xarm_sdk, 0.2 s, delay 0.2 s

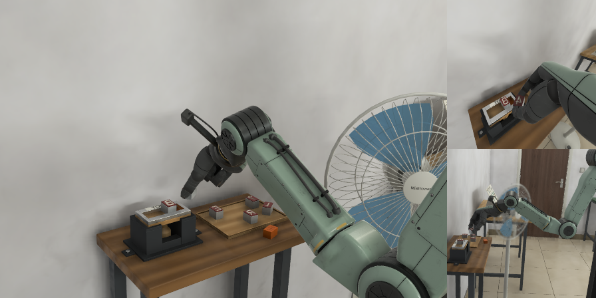R 702 -134 152, 54 18 -82, 35 -94 3, 14, tips 19 31 148, 21 77 150, 9 53 77, -14 50 69. Camera 57 592 563, 58 -75 -32, -78 -62 3
arm.set_servo_cartesian([701.5, -134.0, 152.3, 178.1, -34.8, 21.4])
arm.set_gripper_position(106)
arm.move_thumb(19.2, 31.4, 148.4)
arm.move_index(20.6, 76.9, 149.8)
arm.move_middle(8.5, 53.0, 77.1)
arm.move_ring(-13.7, 50.4, 68.9)

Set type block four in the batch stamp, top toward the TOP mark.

arm.set_servo_cartesian([742.1, -112.1, 144.2, 178.2, -35.6, 52.0])
arm.set_gripper_position(0)
arm.move_thumb(20.4, 46.8, 144.4)
arm.move_index(22.6, 63.6, 145.8)
arm.move_middle(8.5, 53.4, 76.7)
arm.move_ring(-13.7, 50.7, 68.2)
